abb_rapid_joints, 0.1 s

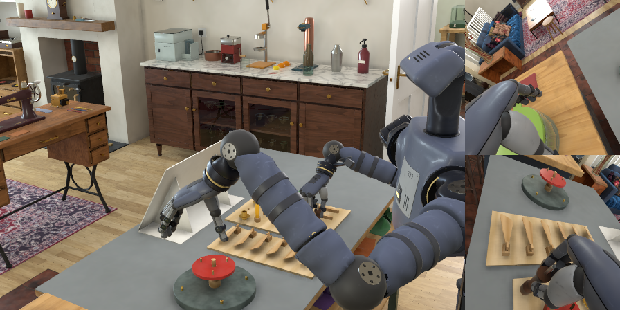R joints -35 33 50 118 84 -89 -39, 272 -430 95, -10 18 -98, 87 49 0, 3, tips 15 33 124, 16 58 125, 6 44 71, -10 40 63, -21 39 57. L joints 80 41 -46 91 68 -93 19, 610 225 392, 0 0 -100, -94 34 0, 96, tips 15 12 123, 21 -106 124, 4 -106 125, -13 -107 122, -28 -104 102. Torso joints 778. Base. Camera 511 1236 930, 2 -94 -35, -100 -1 -3
T_ROB_R: MoveAbsJ [-34.5,33.3,49.8,118.1,83.6,-88.5,-39.3], vmax, fine, tool0;
T_ROB_R: g_MoveTo 3.3;
T_ROB_R: Set_thumb [15.0,32.5,123.8];
T_ROB_R: Set_index [15.8,58.0,125.0];
T_ROB_R: Set_middle [6.5,43.6,71.3];
T_ROB_R: Set_ring [-9.9,39.9,63.4];
T_ROB_R: Set_little [-21.0,39.1,57.0];
T_ROB_L: MoveAbsJ [80.4,41.4,-45.7,91.1,67.7,-93.0,18.8], vmax, fine, tool0;
T_ROB_L: g_MoveTo 96.0;
T_ROB_L: Set_thumb [15.1,12.0,123.1];
T_ROB_L: Set_index [21.1,-105.7,124.2];
T_ROB_L: Set_middle [4.0,-106.2,125.3];
T_ROB_L: Set_ring [-12.5,-106.9,121.5];
T_ROB_L: Set_little [-28.1,-104.4,102.2];
Set_torso [777.7];
Set_base [0.0,0.0,0.0];

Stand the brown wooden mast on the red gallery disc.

T_ROB_R: MoveAbsJ [-34.3,34.7,51.4,119.6,85.0,-89.9,-36.7], vmax, fine, tool0;
T_ROB_R: g_MoveTo 0.0;
T_ROB_R: Set_thumb [16.8,46.2,119.2];
T_ROB_R: Set_index [17.6,46.5,120.7];
T_ROB_R: Set_middle [6.5,43.5,69.1];
T_ROB_R: Set_ring [-10.0,40.0,61.1];
T_ROB_R: Set_little [-20.0,39.1,54.9];
